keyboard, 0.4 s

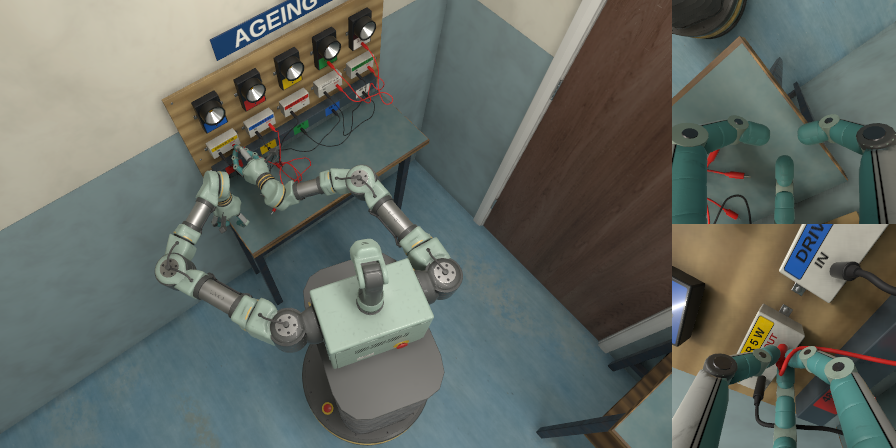R -375 1281 931, -63 1 78, 1 100 -1, 5, tips 0 -13 146, 7 6 146, -7 6 146. L -399 1409 729, -1 100 0, -86 -1 -51, 30, tips 0 22 133, 20 -11 132, -20 -11 133. Base. Camera 2298, -3 89 45, 100 3 0

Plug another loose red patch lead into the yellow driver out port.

R> z5 thumb 0 -25 13 index 32 18 20 middle -31 17 20
